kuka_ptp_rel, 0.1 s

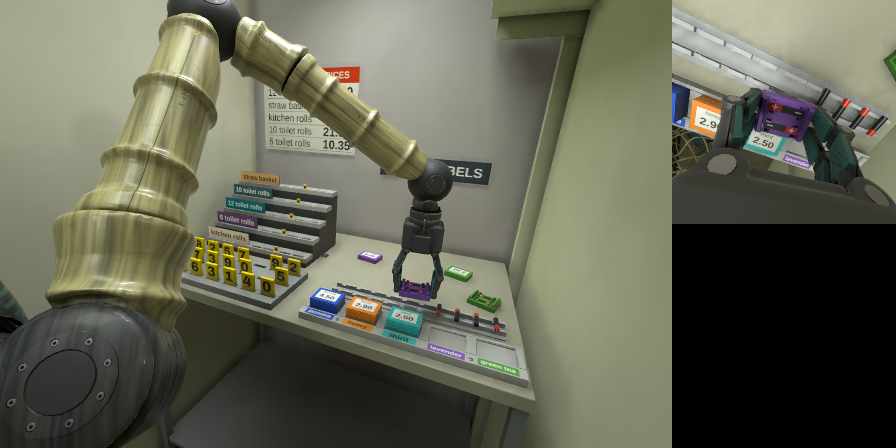R joints 140 6 -77 119 47 -56 -74, 325 -712 923, 0 0 -100, -52 -85 0, 65. Torso joints 467. Camera -212 -367 1249, 92 -26 -30, -26 -96 4

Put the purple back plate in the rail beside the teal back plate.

PTP_REL {A1 0.46, A2 1.24, A3 -1.58, A4 0.80, A5 0.05, A6 0.71, A7 -0.80}
GRIP(55.8)
SET_torso({t1 1.2})
